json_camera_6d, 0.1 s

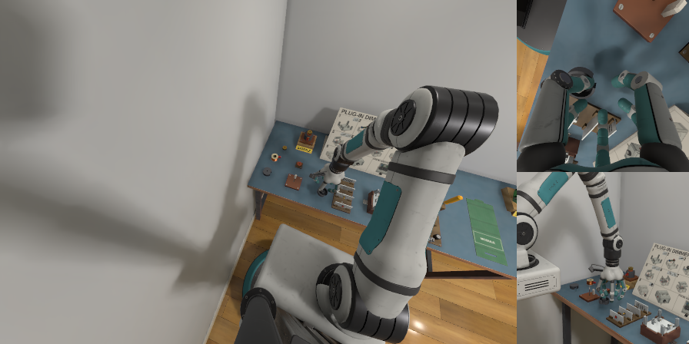R 328 58 918, 0 49 87, 66 -65 37, 54, tips 0 -35 146, 33 -11 147, 20 28 147, -21 28 147, -34 -11 147. Base. Camera 1738, 0 -49 -87
{"arm": {"position": [0.328, 0.058, 0.918], "rotation": [-0.750, -0.576, 0.325, 0.661, -0.653, 0.369], "gripper": 0.054, "thumb": [0.000, -0.035, 0.146], "index": [0.033, -0.011, 0.147], "middle": [0.020, 0.028, 0.147], "ring": [-0.021, 0.028, 0.147], "little": [-0.034, -0.011, 0.147]}, "base": [0.000, 0.000, 0.000]}

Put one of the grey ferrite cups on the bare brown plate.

{"arm": {"position": [0.329, 0.057, 0.925], "rotation": [-0.750, -0.576, 0.325, 0.661, -0.653, 0.370], "gripper": 0.054, "thumb": [0.000, -0.035, 0.146], "index": [0.033, -0.011, 0.147], "middle": [0.020, 0.028, 0.147], "ring": [-0.020, 0.028, 0.147], "little": [-0.033, -0.011, 0.147]}, "base": [0.000, 0.000, 0.000]}
